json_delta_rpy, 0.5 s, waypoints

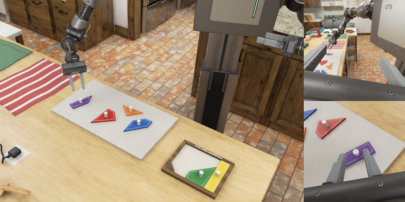R 374 -676 81, 66 37 -65, 49 -87 0, 36. L 366 99 435, -41 -91 -7, -88 41 -25, 110. Camera 1509 -152 1006, -76 -11 -64, -17 98 3

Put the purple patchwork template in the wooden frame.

{"right": {"position": {"x": 28.3, "y": 14.4, "z": -45.9}, "rotation": {"roll": 0.0, "pitch": 0.0, "yaw": -0.1}}, "left": {"position": {"x": 0.5, "y": -0.1, "z": -0.1}}}
